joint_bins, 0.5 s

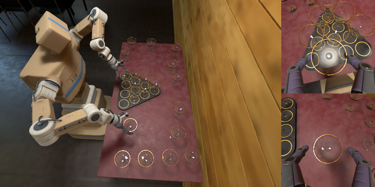R joints 132 56 -126 104 -51 3 -151, 525 -349 128, 50 18 -85, 34 -94 0, 108, tips 0 -63 146, 0 62 147. L joints 134 2 -112 112 -63 -4 -80, 450 53 143, 52 -9 -85, -18 -98 0, 84, tips 0 53 146, 0 -48 147. Torso joints 306. Base. Camera 617 -687 1009, -3 55 -84, 100 5 0

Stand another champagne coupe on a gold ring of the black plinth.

118 130 126 130 136 119 125 196 128 133 128 128 122 128 120 127 124 129 131 119 129 140 128 128 128 128 128 128 128 128 128 128
